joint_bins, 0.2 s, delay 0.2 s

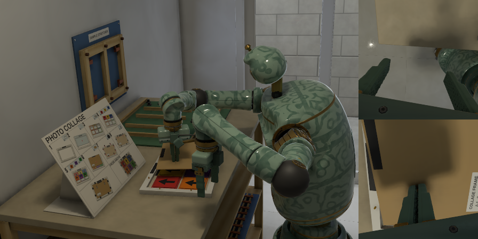R joints 110 4 -76 83 -138 132 111, 523 31 69, 0 0 -100, -98 -18 0, 3. L joints 154 79 -108 124 -119 137 -29, 401 363 131, 1 0 -100, -42 -91 0, 86. Torso joints 161. Base. Camera 384 1579 791, 7 -94 -35, -100 -5 -6

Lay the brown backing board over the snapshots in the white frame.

129 116 127 116 127 125 140 0 129 128 129 128 128 130 127 199 126 128 128 128
